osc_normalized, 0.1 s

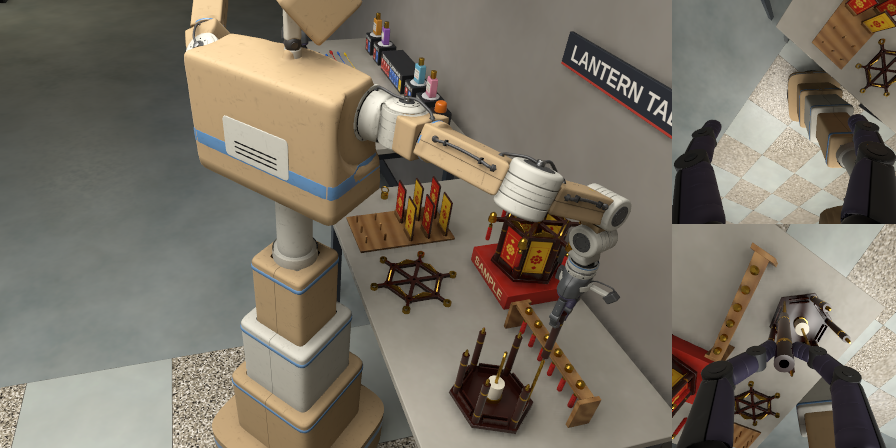R 110 -683 330, 0 0 -100, -98 19 0, 11, tips 0 -14 146, 0 14 146. L 352 279 572, 0 0 -100, 0 -100 0, 126, tips 0 75 146, 0 -74 147. Base. Camera -859 -751 1231, 64 46 -62, 59 -80 2

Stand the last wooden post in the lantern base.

[-0.002, 0.001, -0.015, 0.000, 0.000, 0.000, 1.00, 0.000, 0.000, 0.000, 0.000, 0.000, 0.000, -0.001, 0.002, 0.000, 0.000, 0.000, 0.000, -1.00, 0.000, 0.000, 0.000, 0.000, 0.000, 0.000, 0.000, 0.000, 0.000]
